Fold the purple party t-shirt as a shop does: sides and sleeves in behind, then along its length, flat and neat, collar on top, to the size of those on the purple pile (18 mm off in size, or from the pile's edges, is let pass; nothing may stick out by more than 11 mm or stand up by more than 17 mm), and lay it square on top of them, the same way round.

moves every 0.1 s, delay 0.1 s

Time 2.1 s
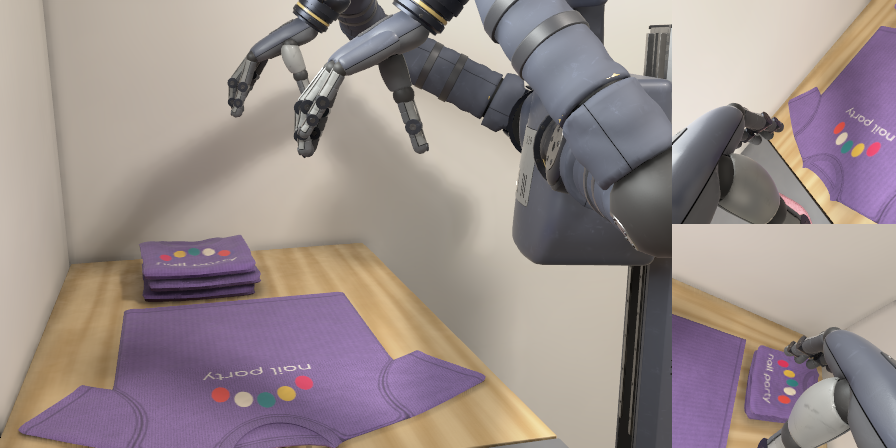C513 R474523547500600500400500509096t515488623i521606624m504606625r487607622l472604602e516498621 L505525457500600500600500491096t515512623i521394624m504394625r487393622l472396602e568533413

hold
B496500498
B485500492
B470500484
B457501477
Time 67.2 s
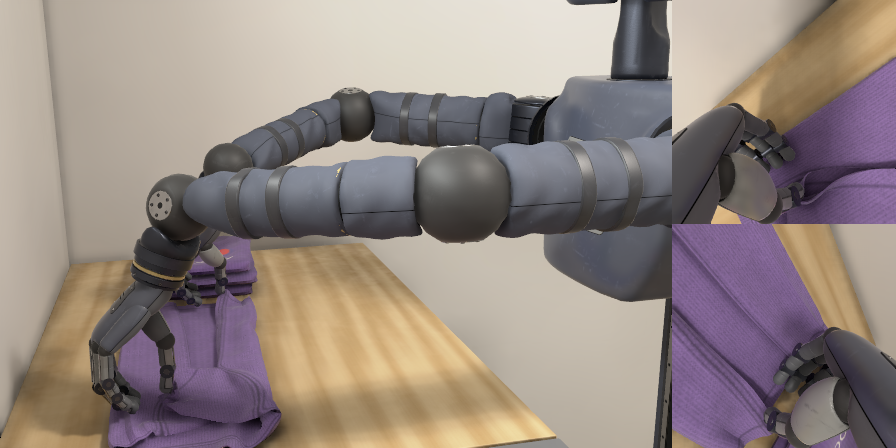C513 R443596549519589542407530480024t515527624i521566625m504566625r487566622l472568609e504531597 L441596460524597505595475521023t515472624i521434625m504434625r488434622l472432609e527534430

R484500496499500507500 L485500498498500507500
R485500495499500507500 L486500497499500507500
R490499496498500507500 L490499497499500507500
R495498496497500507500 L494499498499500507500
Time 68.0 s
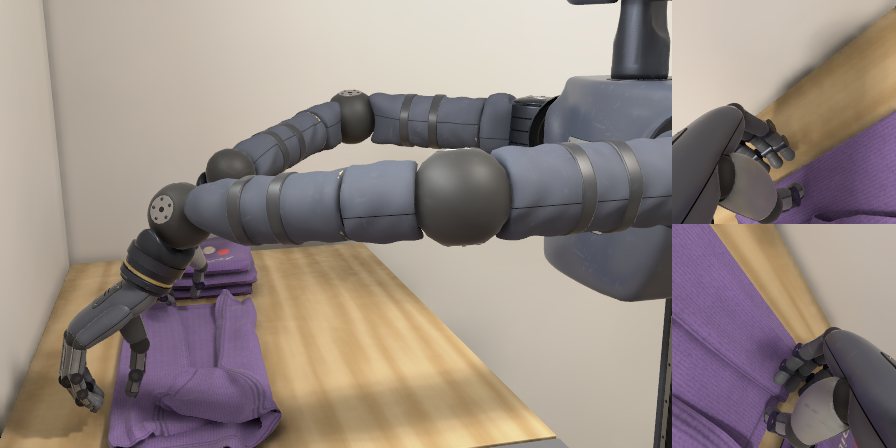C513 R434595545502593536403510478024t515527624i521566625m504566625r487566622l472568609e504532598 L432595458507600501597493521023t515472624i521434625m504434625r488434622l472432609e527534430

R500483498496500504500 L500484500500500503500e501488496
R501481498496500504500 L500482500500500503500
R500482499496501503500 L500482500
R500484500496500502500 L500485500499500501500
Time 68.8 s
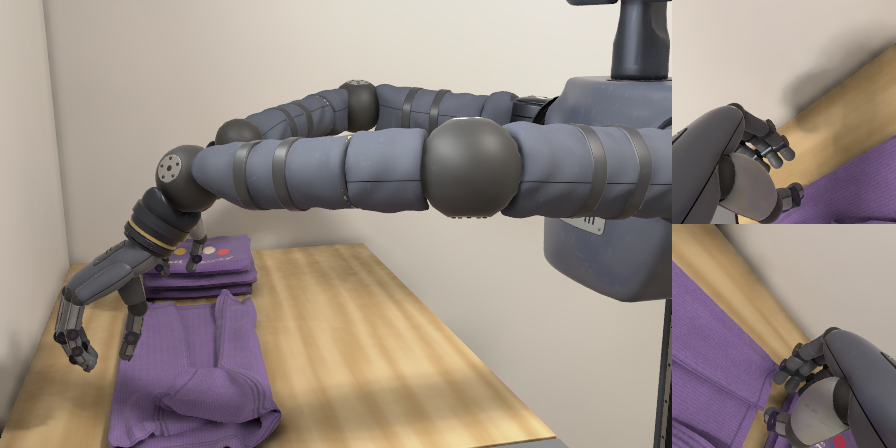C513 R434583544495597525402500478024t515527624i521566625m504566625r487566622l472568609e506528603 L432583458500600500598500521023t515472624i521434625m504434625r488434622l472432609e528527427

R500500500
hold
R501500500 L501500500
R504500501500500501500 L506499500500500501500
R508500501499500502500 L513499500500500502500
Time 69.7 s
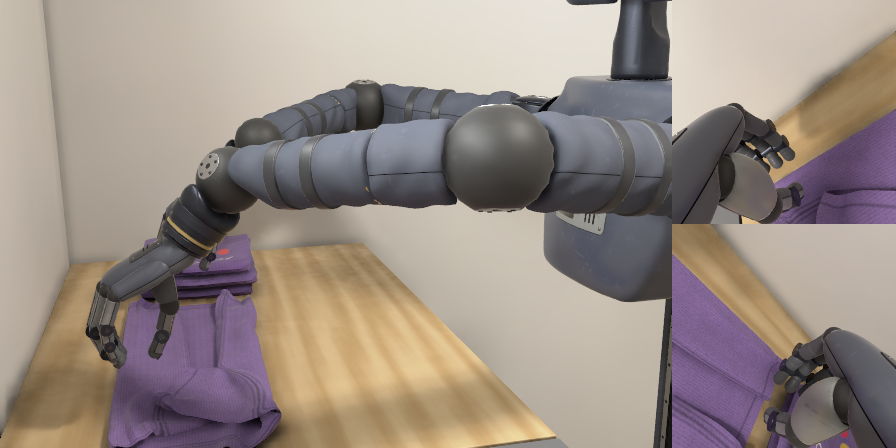C513 R440583544491598520403496478024t515527624i521566625m504566625r487566622l472568609e509528609 L442583458495600499598505521023t515472624i521434625m504434625r488434622l472432609e533524418

R526502504494500504500 L540500501499500505500
R526502504494500504500 L540500502500500505500e518492477
R526503504494500504500 L540501502499500505500
R526504504494500505500 L539501502499500505500
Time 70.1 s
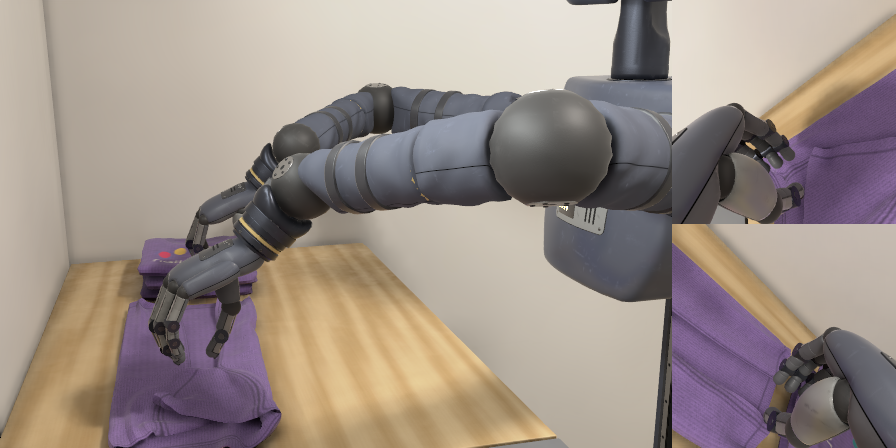C513 R451584546485598511403487479024t515527624i521566625m504566625r487566622l472568609e516530618 L459583459487599497597513522023t515472624i521434625m504434625r488434622l472432609e541520407

R526505504494499506500 L539504502499500506500
R526508504494499506500 L539508501498500507500
R526510504494499506500 L539513501498500507500e510507488
R525511504495499506500 L537514501498500507500e508508490
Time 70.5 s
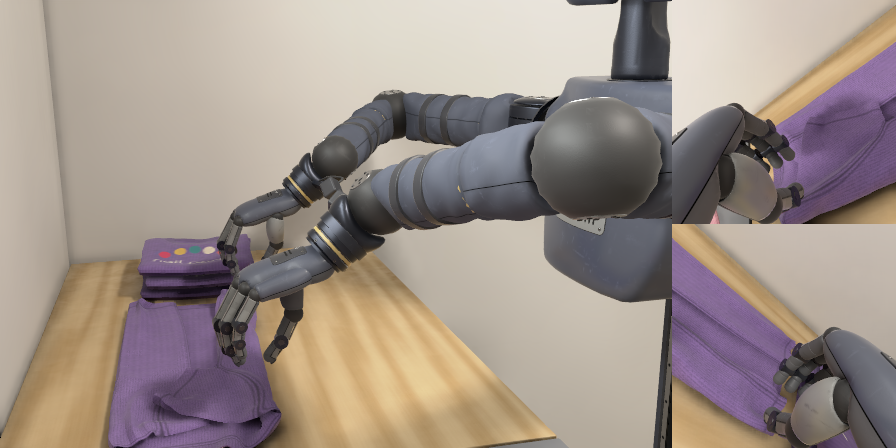C513 R462586547476597502405477479024t515527624i521566625m504566625r487566622l472568609e524534627 L475585459476597495595524521023t515472624i521434625m504434625r488434622l472432609e547521399

R523511503495499506500 L533514501498500506500e506511491
R519510502495499505500 L528513501499500505500e503512496
R514508502497499503500 L520510501499500504500
R509505502498499502500 L513506501
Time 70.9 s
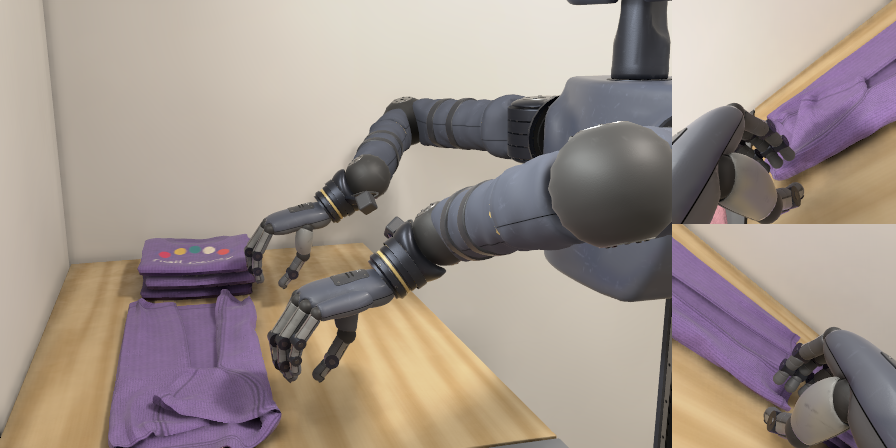C513 R471590548468594494408467480024t515527624i521566625m504566625r487566622l472568609e531538633 L488590460468594493592533521023t515472624i521434625m504434625r488434622l472432609e550526395

R504502500
R501501500 L502501500500500500500
hold
hold
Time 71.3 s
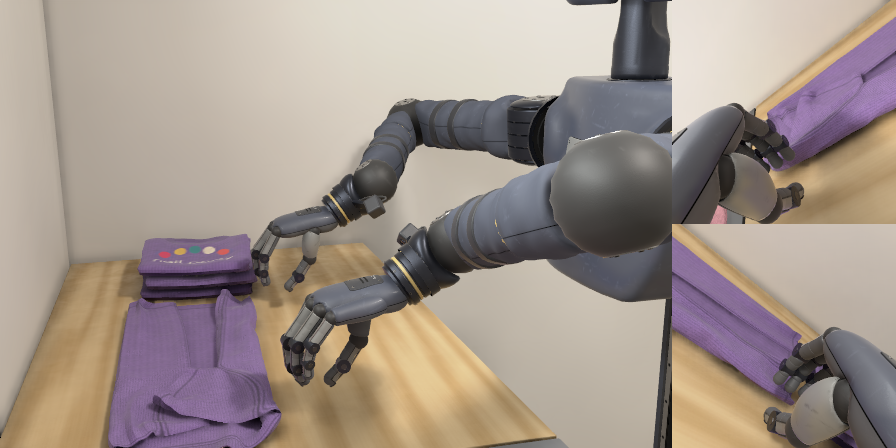C513 R473591548467594493408466480024t515527624i521566625m504566625r487566622l472568609e533539634 L491591460466594493592535520023t515472624i521434625m504434625r488434622l472432609e550527395

hold
Lt515495500i501487501m500495502r499499500
Lt539476492i502461497m500481504r499485502l499495500
Lt548458477i504443486m500448500r498466501l495484499
Lt533445462i505442473m500425479r496440488l491465491
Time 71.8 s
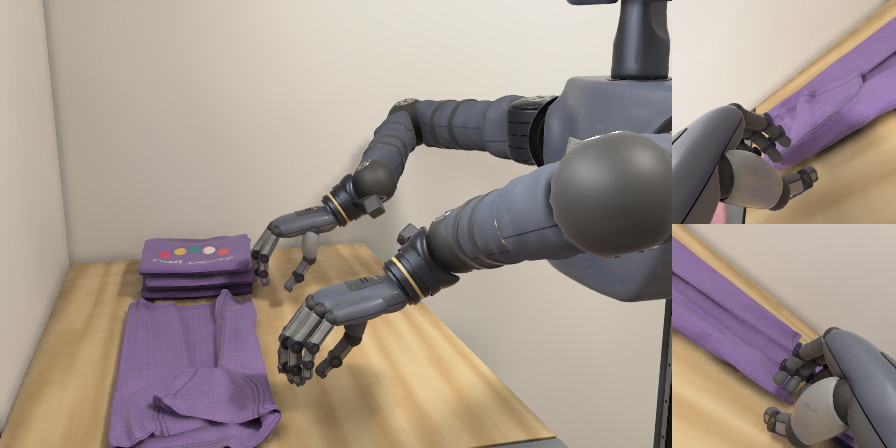C513 R473591548467594493408466480024t515527624i521566625m504566625r487566622l472568609e533539634 L491591460466594493592534520031t545458621i523406625m504420629r487424624l471429609e550527395

L500500500t501445457i503468480m501440473r496445479l490459482
Lt487465472i501486489r498466481l494470483
Lt488486490i501493492m500490490l497481485
Lt494497499r500491492
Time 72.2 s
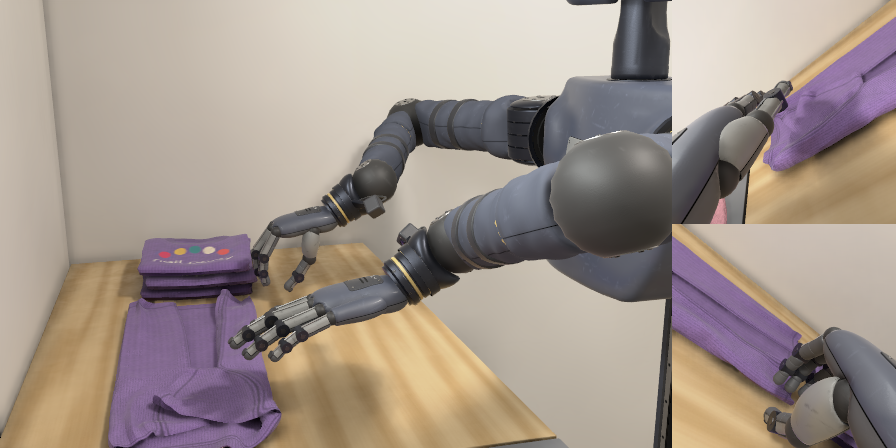C513 R473591548467594493408466480024t515527624i521566625m504566625r487566622l472568609e533539634 L491591460466594493592534520028t562400576i526362602m504350605r483364606l461387594e550527395

Li500497496r499493493l500495495
Rt515507500i501511502m500505502r500501500
Rt538523493i503540497m499528505r499512502l499504500 Lt499499500
Rt548541478i504557486m499560496r497542499l494518498
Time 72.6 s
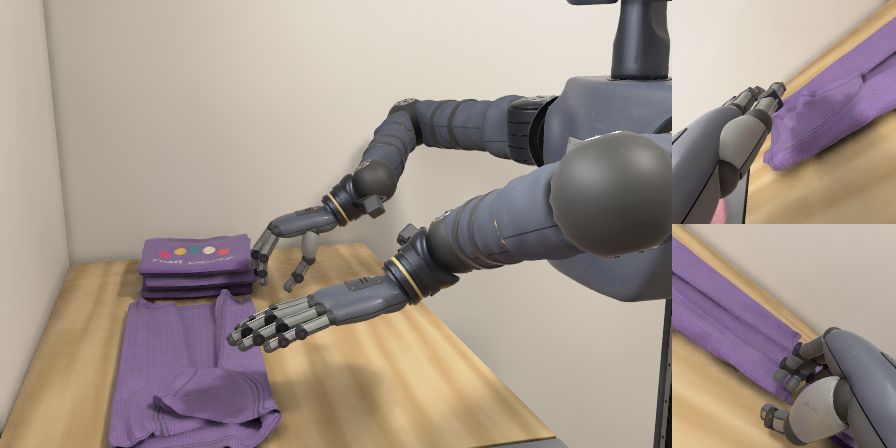C513 R473591548467594493408466480026t525531624i521574627m504570627r487567622l472568609e533539634 L491591460466594493592534520030t556397575i527356596m504347602r482355597l460377585e550527395

Rt534554462i504555476m500570481r496558490l490537491
Rt502555457i503534478m501554472r496560474l490541482
Rt489536471i502518485l494531481
Rt489515489i501508492m501510490r499515487l499514490
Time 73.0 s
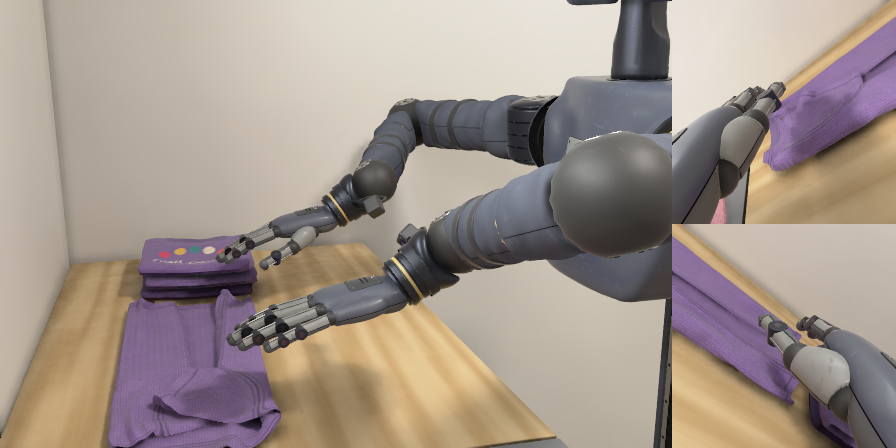C513 R473591548467594493408466480033t566595580i526637603m504648608r482636606l461610596e533539634 L491591460466594493592534520029t555396575i527356596m504347602r482355597l461377585e550527395

Rt493504499i500504496r500504495l500507493
R501500500500501500500t496502500m500501499l500504496
R501502499500502500500l499503496 L500502500
R501504497500504501500t501500499 L500505500500500501500
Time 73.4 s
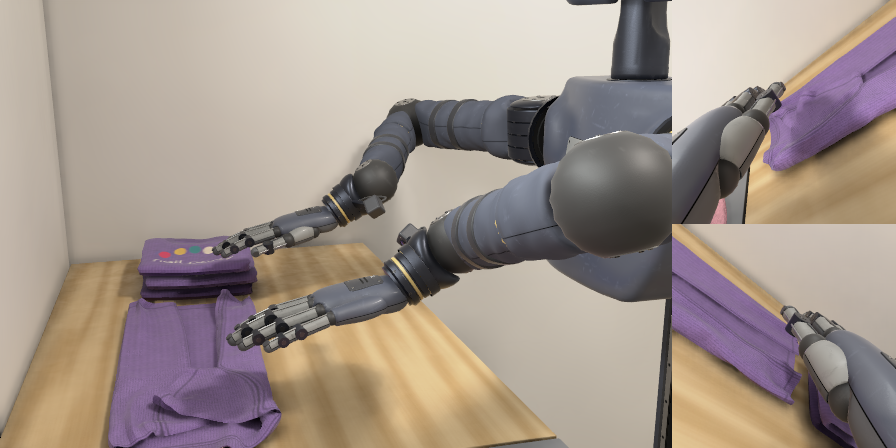C513 R473591548467594493408466481030t556604575i527643597m504653602r482644598l461623586e533539634 L491591460466594493592534520029t555396575i527356596m504347602r482355597l461377585e550527395

R500504497500504500500t501500500 L500506500
R501504497500504500500t499500500 L500505500
R502504495500503500500e489495492 L501504501
R503505489499502499500t499500500e480477485 L501504501499500501500e498501501
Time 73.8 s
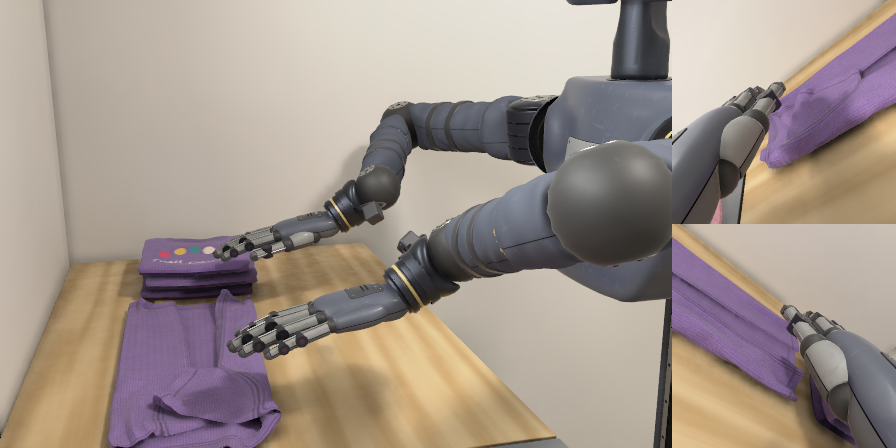C513 R473593547466594495407465486030t557603574i527643597m504653602r482644597l460623585e530540632 L491594460466594493591535520029t555396575i527356596m504347602r482355597l461377585e550529395

R501503493500503499500e477457480 L500504500
R500504498501505500500t498501500e474442468 L500506500500500501500
R500507501501508501500t500501500e471437454 L500508500
R500509501501510501500t501500500e475464458 L501511500500500502500
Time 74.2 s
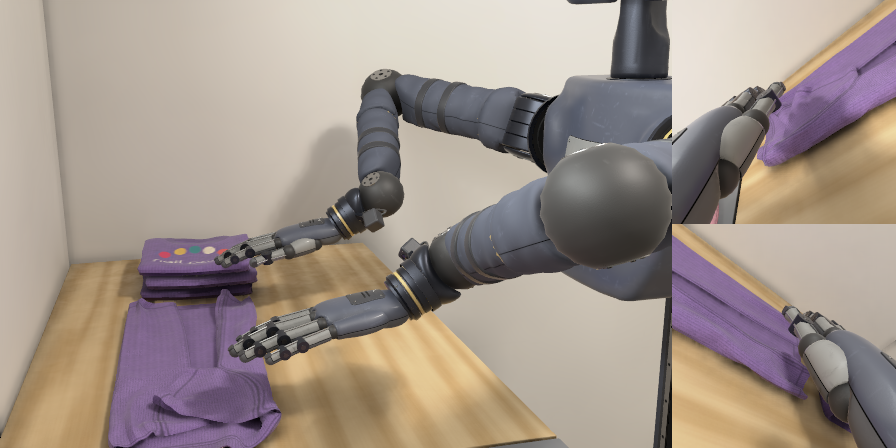C513 R474595545466594496406466492029t555604574i527643597m504653602r482644597l460623585e520524622 L491596461464593492591537520029t555396575i527357596m504347602r482355597l461377585e549530396

R500510498501512501500e480500473 L500513500500500502500
R501514495500513500500t498501500e481520480 L500515501499500502500
R501516495500512501500t499500500e483527484 L500515502499500502500
R500515495500510501500e486524483 L500515501499500503500
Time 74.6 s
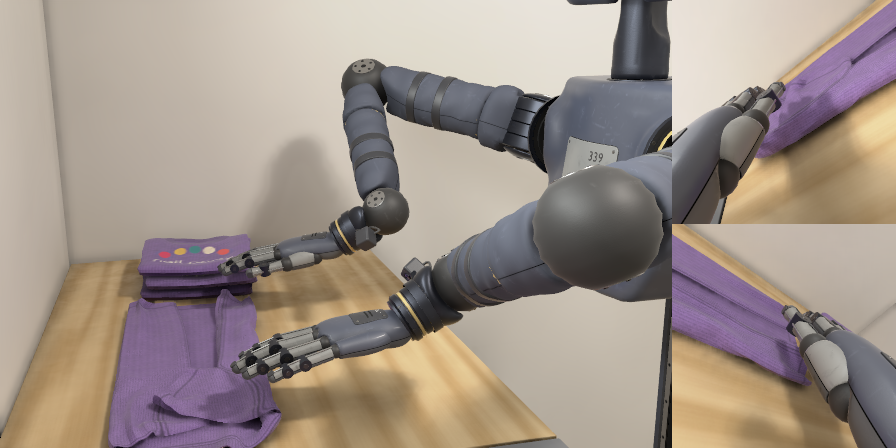C513 R474600544464593503407464508029t556604574i527643597m504653602r482644597l460623585e511519609 L491602461462592491590539520029t555396575i527357596m504347602r482355597l461377585e548534397

R500515496501508501500e488517484 L500515501
R499516497500506501500 L499514501500500502500
R499516498500504501500 L499514501500500502500
R498515498500503501500 L499514501500500502500
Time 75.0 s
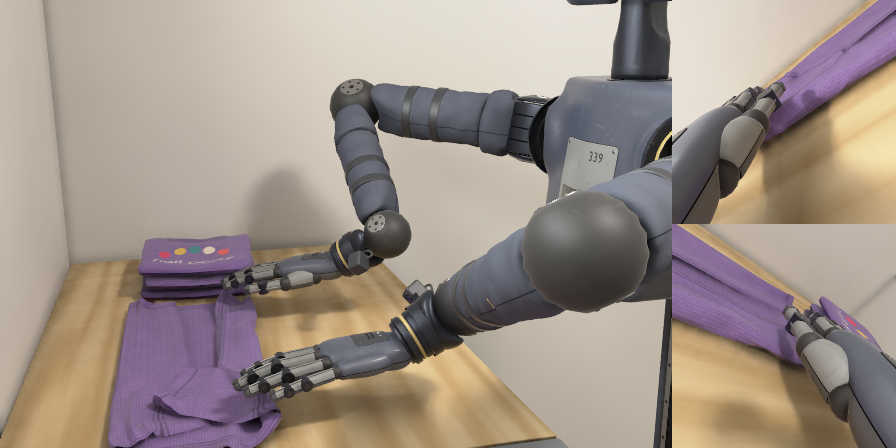C513 R473607542463593507409463519030t555604574i527643597m504653602r482644597l460623585e506527602 L490608461459591491588542520029t555396575i527357596m504347602r482355597l461377585e546539399

R496513498500502500500 L499513500
R493511498 L499511500500500501500
R491510498 L499509500
R490508499 L499508500
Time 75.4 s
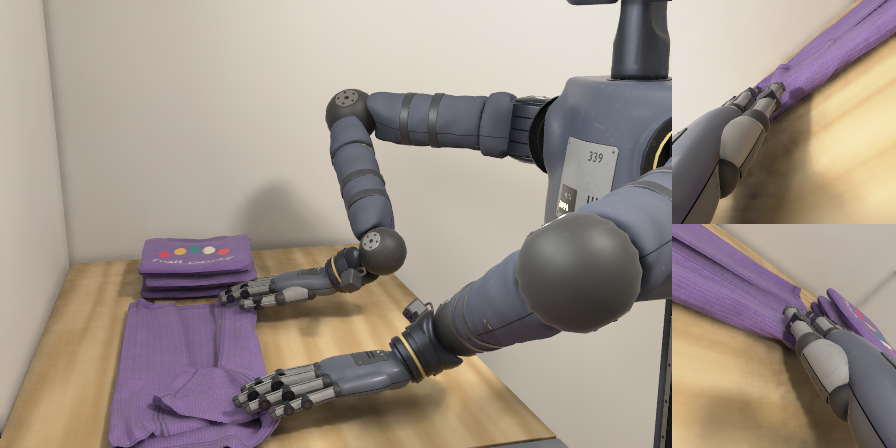C513 R472612542463593508410463521030t555604574i527643597m504653602r482644597l460623585e504531598 L490613461457590491588544519029t555396575i527357596m504347602r482355597l461377585e545544400

R491505499 L500506500
R494503499 L500504500
R497501499
hold
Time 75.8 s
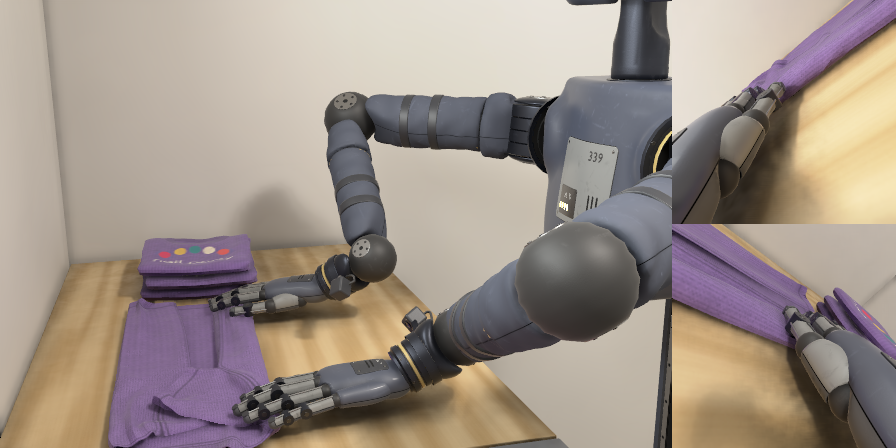C513 R468615541463593508410463521030t555604574i527643597m504653602r482644597l460623585e503533597 L490616461457590491588544519029t555396575i527356596m504347602r482355597l461377585e545546400

hold
R500500500
R500502500 L500501500
R500504500 L500504500
R501505500 L500506500
R501506500 L501507500
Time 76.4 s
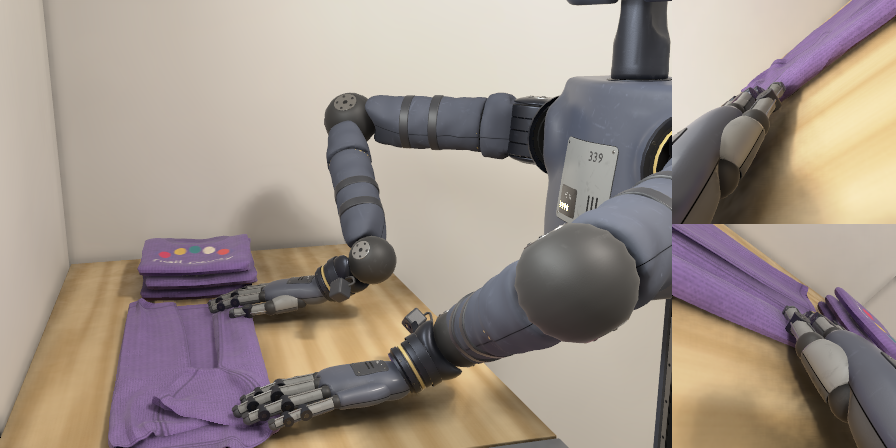C513 R468615541463593508410462520030t555604574i527643597m504653602r482645597l460623585e503533597 L489616461457590491588544519029t555396575i527356596m504347602r482355597l461377585e545546400

R500505500 L501507500
R500505500 L500506500
Rm500499502r501499502 L500506500i500501502r500501501
R501505500r501498503 Li500502503m501501502
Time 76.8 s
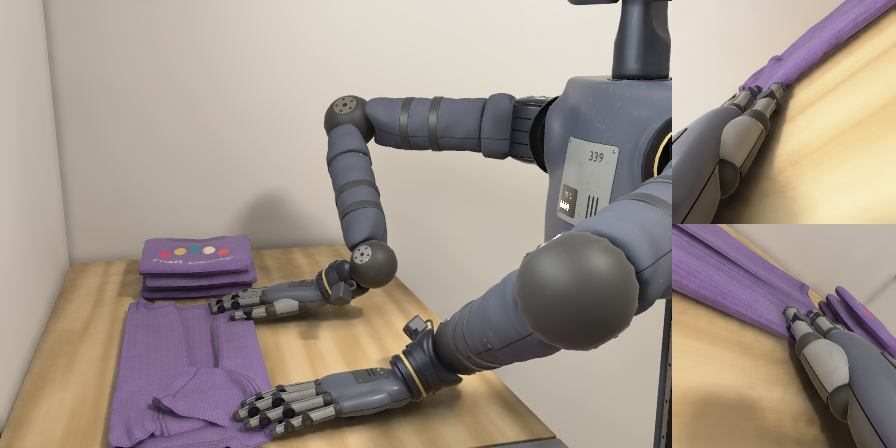C513 R468617541462592508410461521030t555604574i527644596m504654600r482646595l460623585e503534596 L490618461456589490587545519031t555396575i527355595m504346600r482354596l461377585e545548401

R501505500r501497504 L500505499i500503504m501502503
R500505500m500497503 L500505499i500504504m501503504r501503503
R500506500r501496505 L500506500i500504505m500503504
R500506500500500498500i501498502 Li500504505m500503504
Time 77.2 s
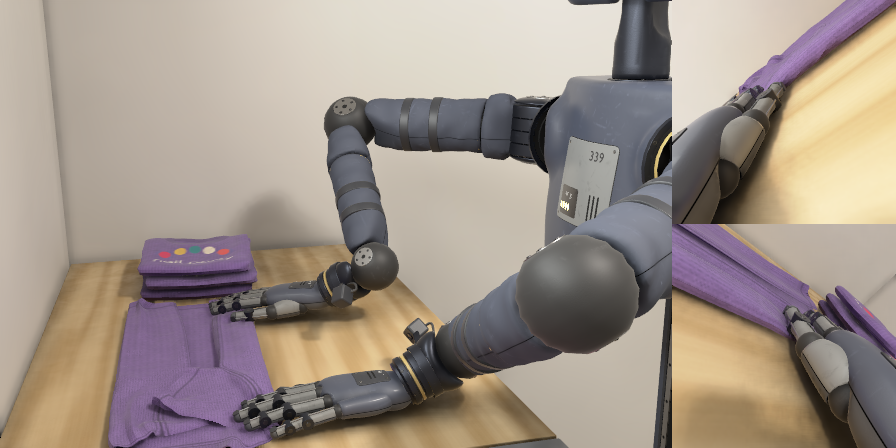C513 R468617541462592508410461521031t555604574i527644596m504655600r482647595l460623585e503535596 L490619461455589490587546519031t555396575i527355595m505345600r482354596l461377585e545549401

Rm500497504 Li500505505m500504505
Ri500498503m500496504r501495506 Li500505506r500503504
Ri500498503 Li500505505m500505505r500503504
Ri500497503m500496504r501494506 L501506499i500505506
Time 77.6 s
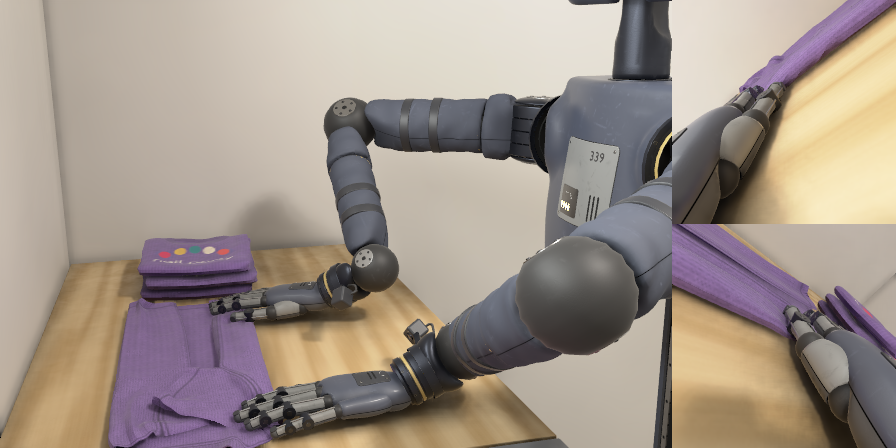C513 R468617541461592509411460521031t555604574i527644596m504655601r482647596l460623585e503535595 L489619461455589490586547519031t555396575i527355595m504345601r482354596l461377585e545549401

Rr501494506 Li500506506r500504504
R501506500t500499501m500496505
Rr501494506 Lm500505505
R501503500r501494507 L501503500500500496500
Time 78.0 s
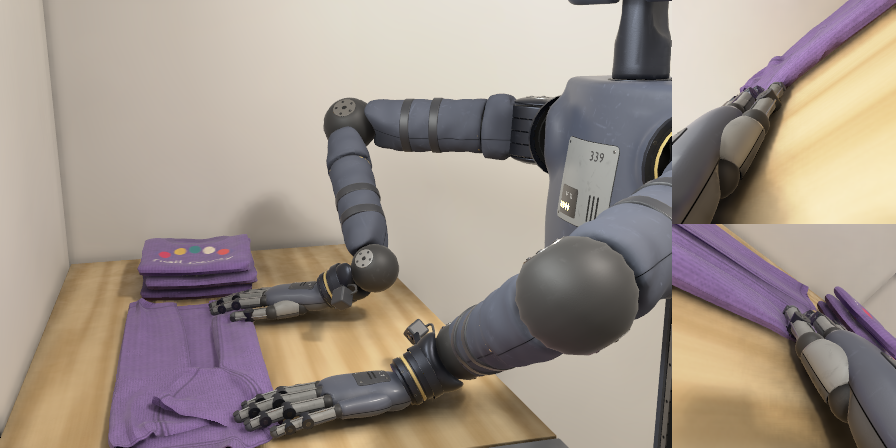C513 R468617541461591509411460521030t555604574i527644596m504654601r482646596l460623585e502535595 L489619461454588490586547519030t555396575i527356596m505346601r483355597l461377585e545549401

R501498500500499495500 L501499500501500495500i500506506r500503504
R501490501499498494500t498500501 L501491500501501494500m500504505
R500483501499498494500t498501500m501497503 L501483500501501494500
R499476501499496493500t499501500i500501500 L500475501501502493500i500503504r500501500e503475493
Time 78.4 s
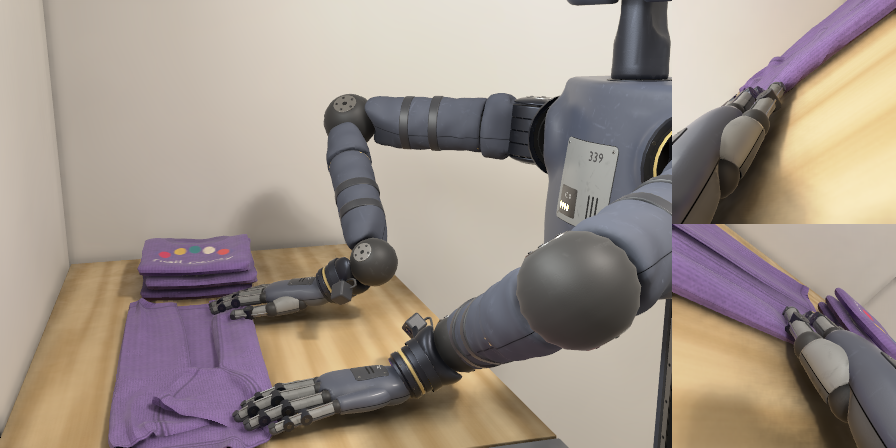C513 R468615541464593508409463520029t555603575i527642598m504651604r482643600l460623585e503533597 L490617461457590490588544519027t555396575i527359598m504349604r483357600l461377585e546547400

R500470501499494492500t501501500i500502499m500502498r500502498 L499470501501503491500i500499500m500498498r500498498e504468492
R501468501499493491500t502500500i500501499m500503496r499504495e516480525 L499467502501505490500i500496496m500496496r500497497e506466491
R501469502499492491500i500501498r499504495e519487529 L499467502501506490500i500496496e509467492
R501470503499491491500t498501500i500502497m500502498 L498467503501506490500i500497497e509467493
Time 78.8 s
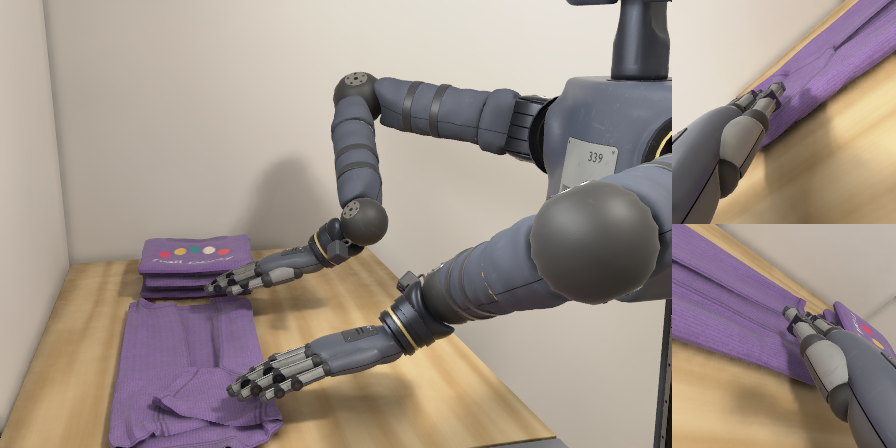C513 R468603541474596505404473513029t556604575i527643598m505652604r483642600l460623585e508524606 L490605462468595494593532515027t555396575i527360600m504348604r482356598l461377585e548535397

R501471503499491491500i500502497r500501499 L499468504501506489500e508470497
R502473502499493492500t499500500 L499471505502505490500e507473498
R503477502499494493500t499500500 L499475505502504492500
R502483502499495495500t501500500i500502497 L499481503501504494500
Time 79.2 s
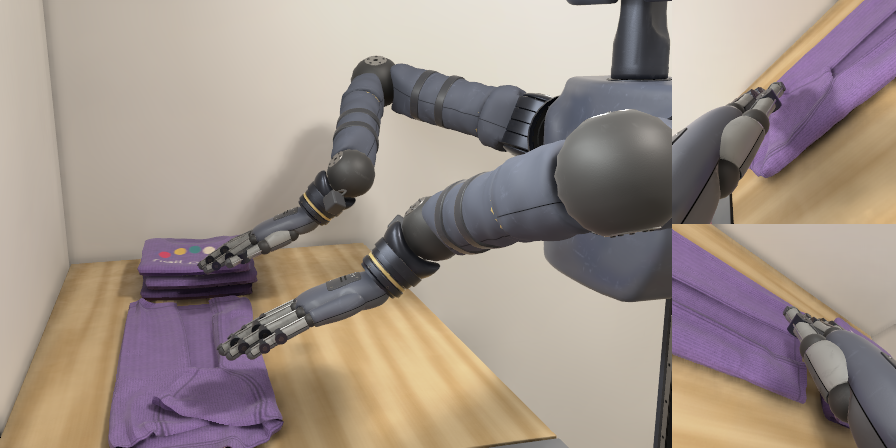C513 R469591542486599501401486501029t554604575i526642599m505654601r482645597l460623585e516517615 L490592464483598498598518507029t555396575i527356597m504347602r483355598l461377585e551522395

R501489502500496496500 L500487503500503496500
R500494501 L500493502500501498500
hold
R500500500
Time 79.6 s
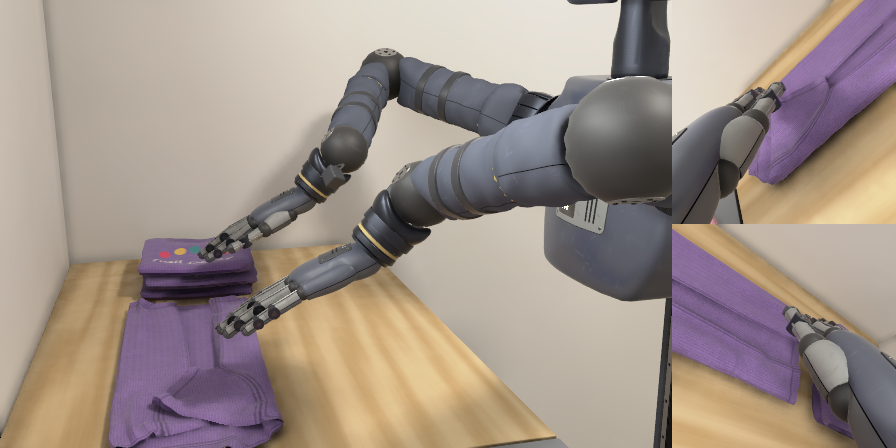C513 R470585543492600500400492495029t555604575i526641600m505654601r482645597l460623585e520514619 L490586465489599499599511504029t555396575i527356597m504347602r483355598l461377585e552517395

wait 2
Lt506503501i499503503m500501501
Lt521524514i498512512m500509508r500503503l500501501
Lt519553533i496525521m500525517r502513511l502504505
Lt492578544i495531522m499531518r503519516l505509509
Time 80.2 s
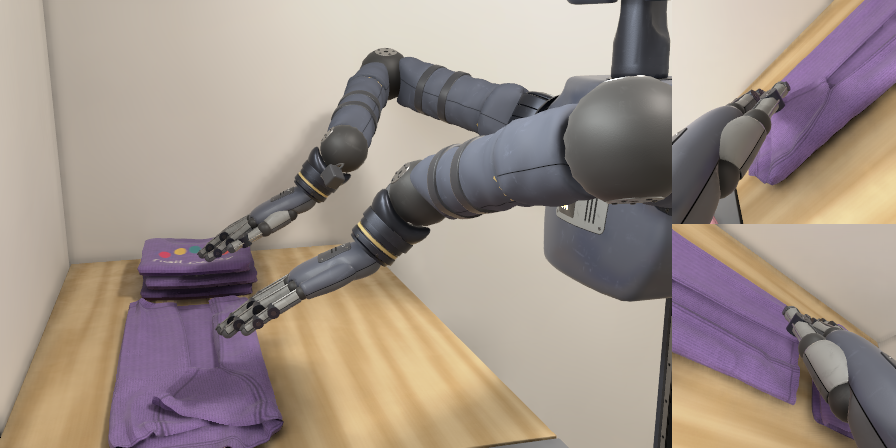C513 R470585543492600500400492495029t555604575i526641600m505654601r482645597l460623585e520514619 L490586465489599499599511504032t564403579i526361602m504350605r483356599l461377586e552517395

Lt448588534m499529512r504528517l509515514
Lt443563516i498513506m500519506r503518510l508511509
Lt466531502m500513502r502515506l505506505
Lt488514497r501509503l503504503
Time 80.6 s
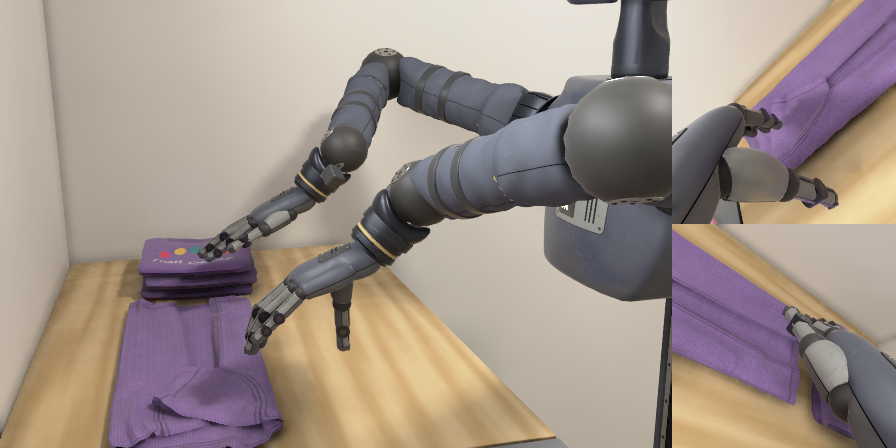C513 R470585543492600500400492495029t555604575i526641600m505654601r482645597l460623585e520514619 L490586465489599499599511504094t531499626i521392623m504386624r487385619l469391599e552517395

Lt493506498r500506502
hold
hold
Ri500501499
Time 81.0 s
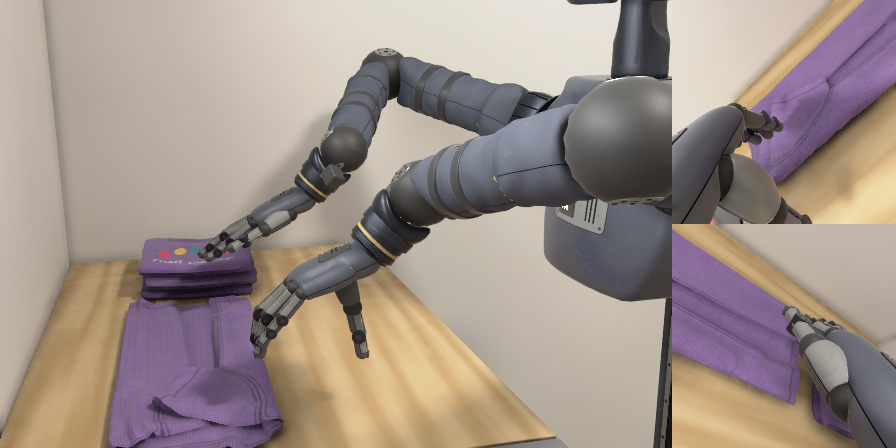C513 R470585543492600500400492495029t555604575i526641600m505654601r482645597l460623585e519514619 L490586465489599499599511504096t516512623i521394624m504393625r487393622l472395602e552517395

Rt505497501i500498501m500499501
Rt520478513i498489510m500492508r501497503l500500501
Rt520449532i496478518m499481516r502488511l502497504
Rt495423544i496473518m499471518r504475519l505492509
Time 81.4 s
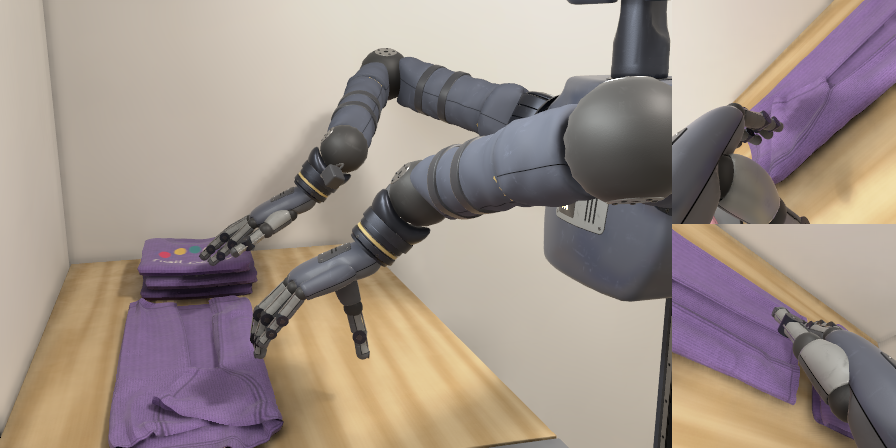C513 R470585543492600500400492495034t569591583i525631610m505648607r483642600l460623585e519514619 L490586465489599499599511504096t515512623i521394624m504393625r487393622l472395602e552517395

Rt451412536i497480510m500462514r504470518l509486513
Rt443433517i499489505l509485512
Rt460466502r501487505l506490508
Rt483486497m500497501
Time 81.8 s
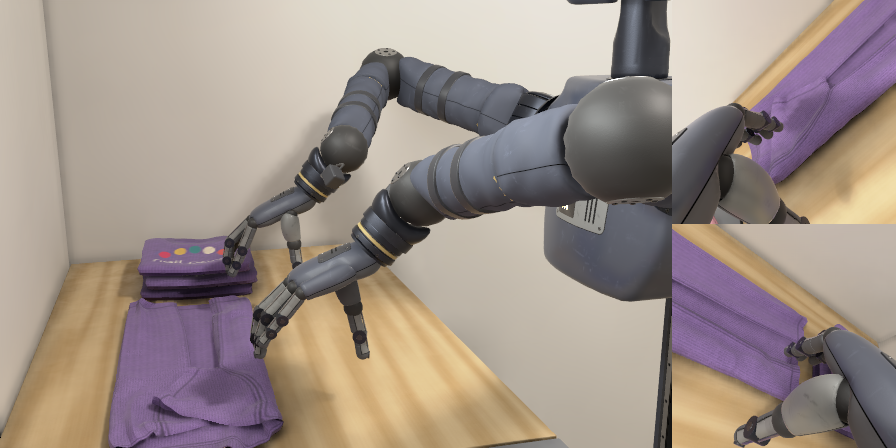C513 R470585543492600500400492495095t526496626i521605625m504608625r487611620l470607600e519514619 L490586465489599499599511504096t515512623i521394624m504393625r487393622l472395602e552517395

Rt493495498
Rt497497499
hold
hold
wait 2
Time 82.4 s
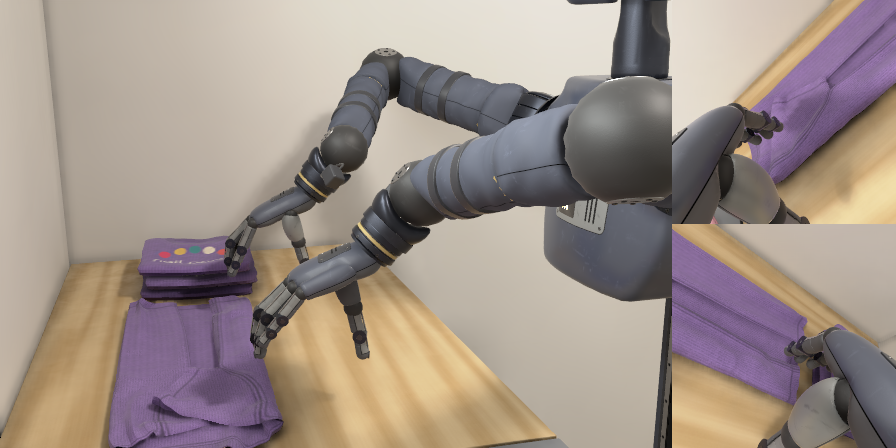C513 R470585543492600500400492495096t515488623i521606624m504607625r487607621l472605602e519514619 L490586465489599499599511504096t515512623i521394624m504393625r487393622l472395602e552517395

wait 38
R501500499499500499500
R502501497498500498500
R504502495496501497500
R507504491493502495500
R511505487490504493500
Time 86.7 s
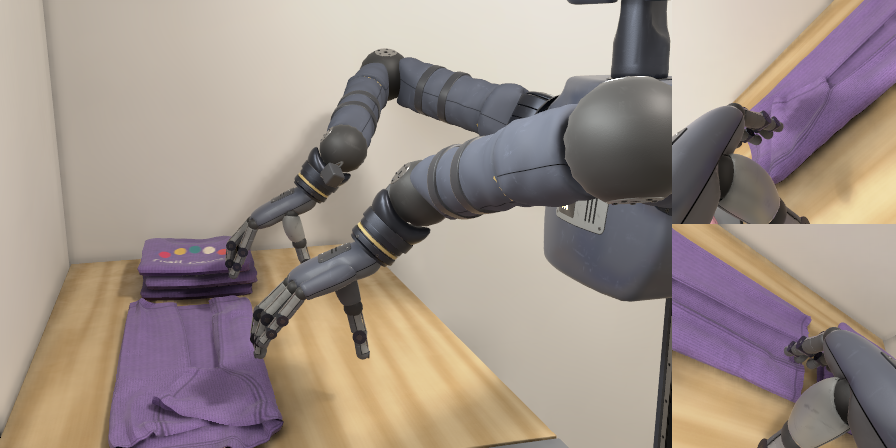C513 R471586541495600497400495496096t515488623i521606624m504607625r487607621l472605602e519515619 L490586465489599499599511504096t515512623i521394624m504393625r487393622l472395602e552517395

R513505484488505490500e499501500
R516504481485505488500e500501500
R518503477483506486500e499503500
R521502473481508484500e498505500
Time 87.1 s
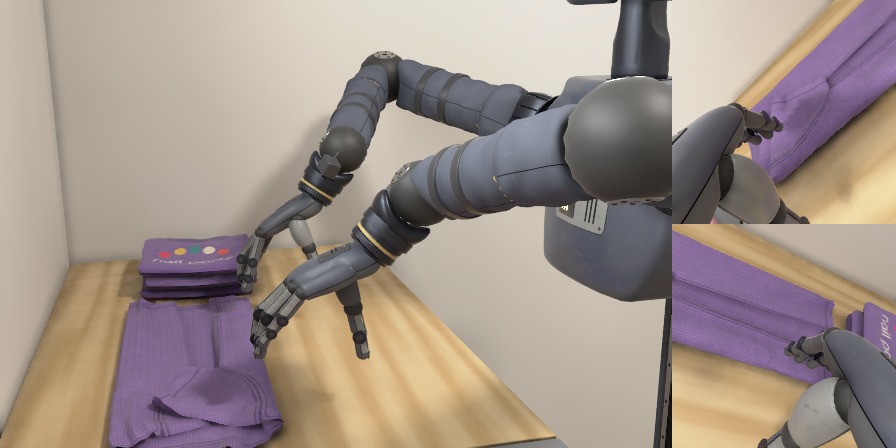C513 R477588534508598480400509502096t515488623i521606624m504607625r487607621l472605602e519516619 L490586465489599499599511504096t515512623i521394624m504393625r487393622l472395602e552518395

R522498470479510481500e498505500
R523494468477512479500e498506499
R523489466476514477500e498506500
R522485465475515474500e497506498
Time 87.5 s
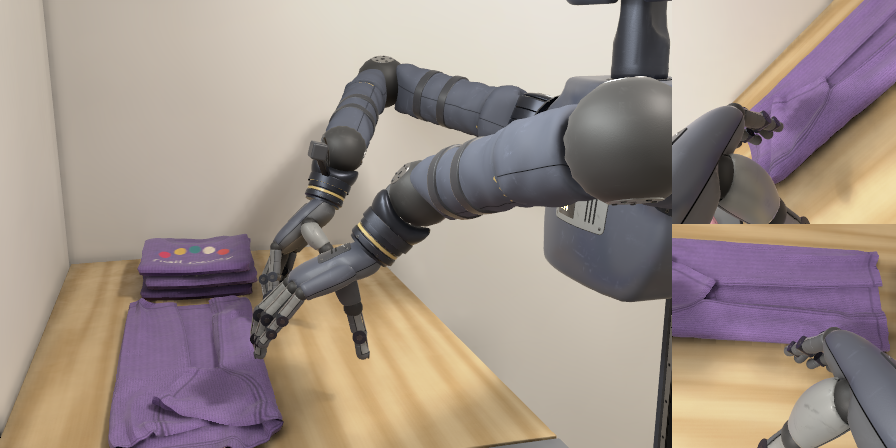C513 R488587520528581449408537510096t515488623i521606624m504607625r487607621l472605602e518518618 L490586465489599499599511504096t515512623i521394624m504393625r487393622l472395602e552518395

R520479464473517471500e498507500
R516473465472519469500e498508499
R512468467472521467500e498509499
R506463469472522464500e498510501
